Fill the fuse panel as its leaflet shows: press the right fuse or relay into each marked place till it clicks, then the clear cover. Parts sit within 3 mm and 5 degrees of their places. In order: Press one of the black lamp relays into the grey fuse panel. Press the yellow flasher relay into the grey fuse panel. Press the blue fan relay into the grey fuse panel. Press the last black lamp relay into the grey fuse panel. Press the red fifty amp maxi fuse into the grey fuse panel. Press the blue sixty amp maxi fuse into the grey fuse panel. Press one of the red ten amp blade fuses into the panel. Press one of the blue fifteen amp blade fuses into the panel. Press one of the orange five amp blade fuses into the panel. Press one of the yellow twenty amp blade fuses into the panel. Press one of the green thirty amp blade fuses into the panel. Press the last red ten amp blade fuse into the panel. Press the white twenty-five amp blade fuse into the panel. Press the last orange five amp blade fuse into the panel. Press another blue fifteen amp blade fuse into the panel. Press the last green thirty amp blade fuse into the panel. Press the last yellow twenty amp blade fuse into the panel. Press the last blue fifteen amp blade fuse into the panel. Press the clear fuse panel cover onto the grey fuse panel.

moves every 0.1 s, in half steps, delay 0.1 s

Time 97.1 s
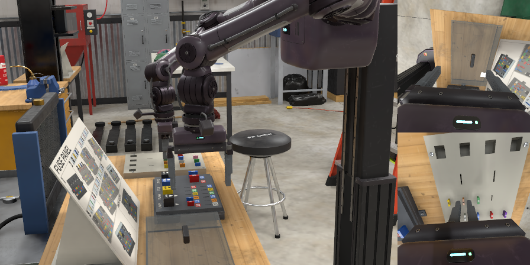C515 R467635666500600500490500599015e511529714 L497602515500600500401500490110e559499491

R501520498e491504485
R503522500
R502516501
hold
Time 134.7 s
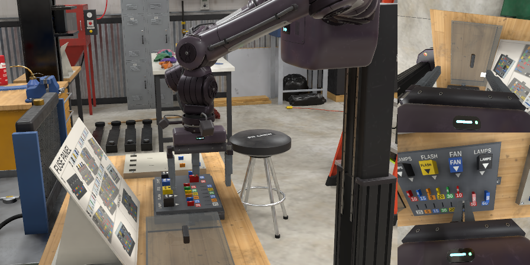C515 R493627603500600501490499599005e499539676 L497602514500600500401500490110e559499491

R525506403
R523506404
R523508412
R521510420
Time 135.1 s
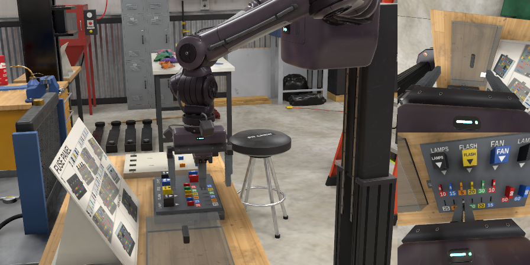C515 R498629581500600501490499599005e502541654 L497603514500600500401500490110e559499491

R516512444
R510514470
R506508489
hold
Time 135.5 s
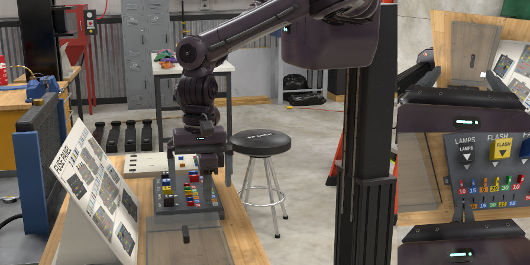C515 R501632569500600501490499599005e507542640 L497603514500600500401500490110e559499491

R500498503
hold
hold
R500504503
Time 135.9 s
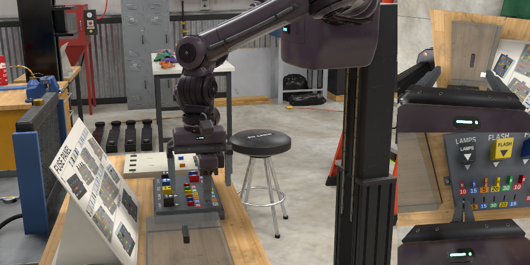C515 R501632569500600500490500599005e507542640 L497602514500600500401500490110e559499491

R500508503
R502512504
R502514504
R502514501
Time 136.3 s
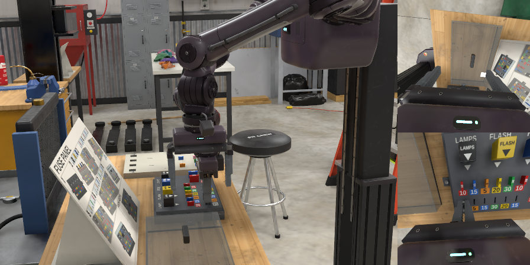C515 R501635569500600500490500599005e508542639 L497602514500600500401500490110e559499491

R502518501
hold
hold
R503502502e498494496
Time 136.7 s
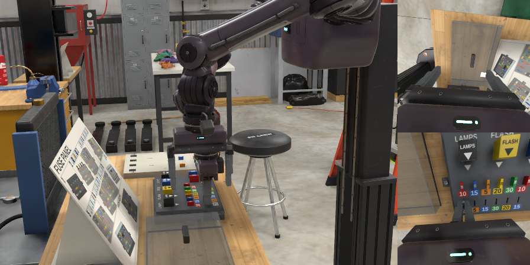C515 R500636569500600500490500599005e508543638 L497602514500600500401500490110e559499491

R503498502
R503496502
hold
hold
